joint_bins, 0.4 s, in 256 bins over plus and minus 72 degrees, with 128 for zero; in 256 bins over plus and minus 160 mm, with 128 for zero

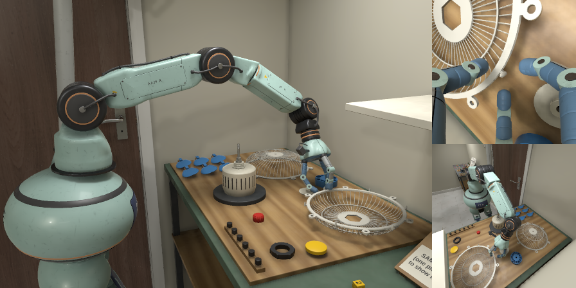R joints -1 66 53 -35 61 -73, 660 -116 58, 0 -50 -87, -3 87 -50, 39, tips 0 -28 147, 24 14 147, -24 14 147. Torso joints 307. Base. Camera 19 -992 494, 31 91 -27, 94 -33 -3

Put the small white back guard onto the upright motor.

129 132 126 127 126 128 71 128 128 128 128 128 128 128 128 128 128 128 128 128
